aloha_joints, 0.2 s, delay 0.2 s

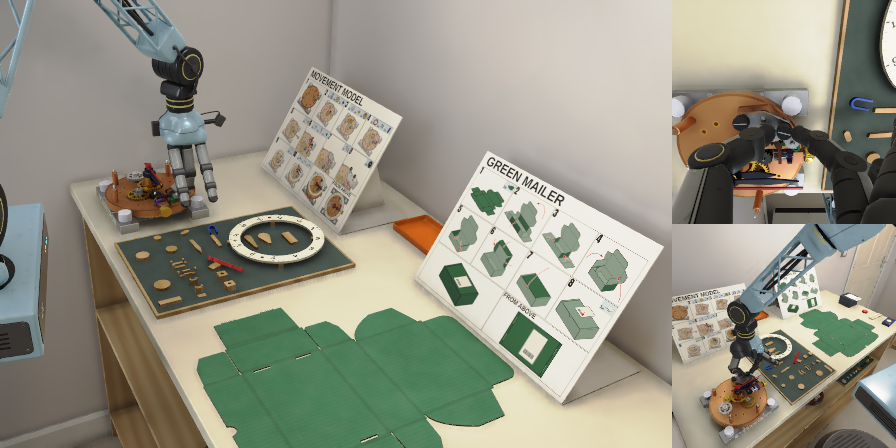R joints -67 36 -20 106 18 41 119, 458 512 86, 0 1 -100, 13 -99 -1, 19, tips 0 -23 176, 30 124 157, 0 19 179, -30 121 160. Torso joints 524. Base. Camera 290 -1028 804, 29 83 -47, 95 -31 5
[-1.168, 0.629, -0.341, 1.847, 0.317, 0.711, 2.084, 0.12, 0.000, -0.023, 0.176, 0.030, 0.124, 0.157, 0.000, 0.019, 0.179, -0.030, 0.121, 0.160, 0.524, 0.000, 0.000, 0.000]

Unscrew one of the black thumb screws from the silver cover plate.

[-1.040, 0.612, -0.172, 1.848, 0.163, 0.689, 1.544, 0.00, 0.000, -0.004, 0.169, 0.030, 0.115, 0.165, 0.000, -0.009, 0.165, -0.030, 0.113, 0.167, 0.524, 0.000, 0.000, 0.000]
